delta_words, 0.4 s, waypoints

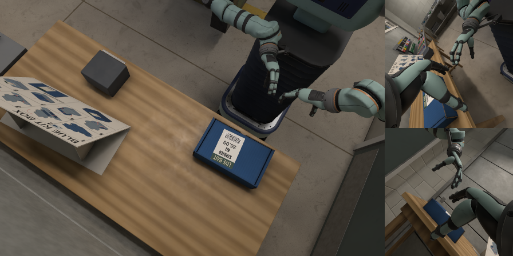R 297 790 397, -7 64 -76, -6 -76 -64, 81, tips 13 -11 103, 18 89 104, 3 90 105. L 350 712 299, -3 100 -4, 87 0 -50, 81, tips 13 10 103, 18 -89 104, 3 -90 105. Base. Camera 1732, 4 95 30, 100 -4 0

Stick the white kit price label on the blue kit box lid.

done
